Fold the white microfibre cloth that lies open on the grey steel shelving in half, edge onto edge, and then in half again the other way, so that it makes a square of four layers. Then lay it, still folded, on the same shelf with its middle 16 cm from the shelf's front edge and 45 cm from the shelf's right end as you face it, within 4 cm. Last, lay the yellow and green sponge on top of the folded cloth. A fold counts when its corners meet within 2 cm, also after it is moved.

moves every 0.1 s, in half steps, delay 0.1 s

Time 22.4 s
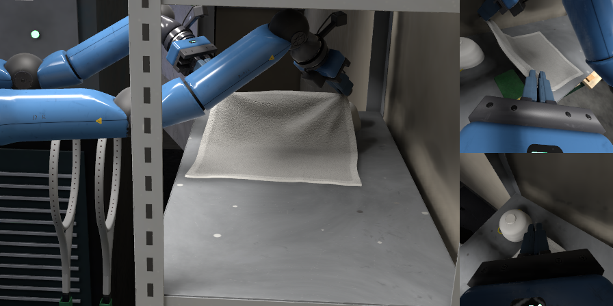C520 R560598623558562553568499427004e457598577 L496598624563549439430501429008e386601649

R498500503
hold
hold
hold
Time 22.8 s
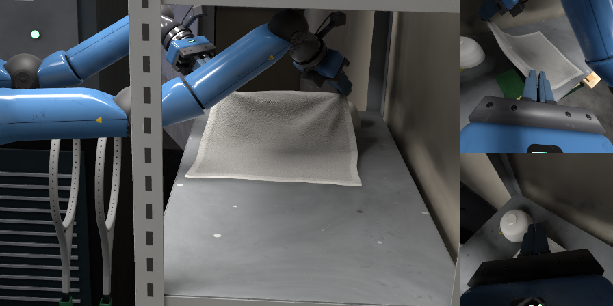C520 R560598625558562553568499427004e457598577 L495598625563549439430501428008e386601649

L498498499
hold
hold
hold
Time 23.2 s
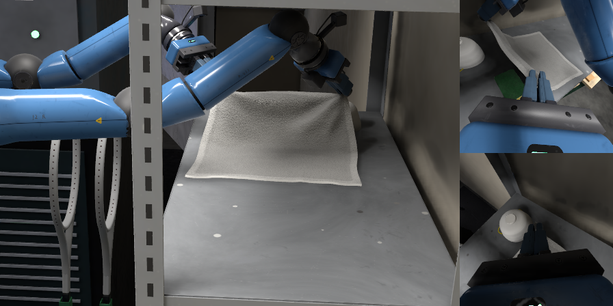C520 R560598624558562553568499427004e457598577 L495598624563549439430501429008e386601649

hold
R497496480499500502500 L496498482502502501500
R494494458498500503500 L494496461505502504500
R493494432496498505500 L493494435508502503500
